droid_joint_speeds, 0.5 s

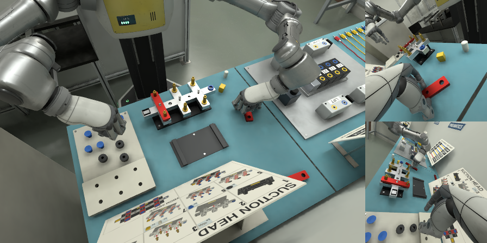R joints 66 61 -44 115 96 -70 -4, 607 -145 153, 0 0 -100, 34 94 0, 18, tips 15 27 134, 17 75 135, 7 47 80, -11 44 71. L joints 36 64 -24 107 107 -86 -58, 548 319 3, 0 0 -100, 15 99 0, 16, tips 16 -28 122, 17 -73 123, 7 -47 80, -11 -43 72. Torso joints 629. Base. Camera 911 -21 642, -50 13 -86, 25 97 0

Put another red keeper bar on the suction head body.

[0.00, 0.00, 0.00, 0.00, 0.00, 0.00, 0.00, 0.82, 0.000, 0.000, 0.000, 0.000, 0.000, 0.000, 0.000, 0.000, 0.000, 0.000, 0.000, 0.000, 0.00, 0.00, 0.00, 0.00, 0.00, 0.00, 0.00, 1.00, 0.002, -0.029, -0.007, 0.005, 0.023, -0.010, 0.000, 0.002, -0.009, 0.000, 0.000, -0.007, 0.000, 0.000, 0.000, 0.000]
